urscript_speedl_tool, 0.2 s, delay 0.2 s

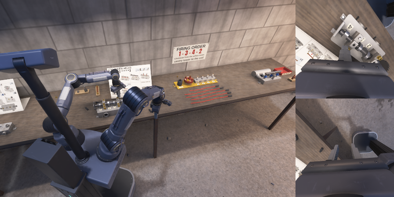R 51 852 747, 0 100 0, -27 0 -96, 40. L -272 893 1007, -1 100 0, -65 -1 -76, 0. Base. Camera 1037, -1 68 73, 100 2 0

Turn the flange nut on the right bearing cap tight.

speedl(in_tool([-0.002, 0.004, -0.002, 0.00, 0.00, 0.00]), a=5) # right
rq_move(163) # right
speedl(in_tool([-0.104, -0.030, -0.001, 0.00, 0.00, 0.00]), a=5) # left
rq_move(255) # left
set_base([0.000, -0.001, 0.00])
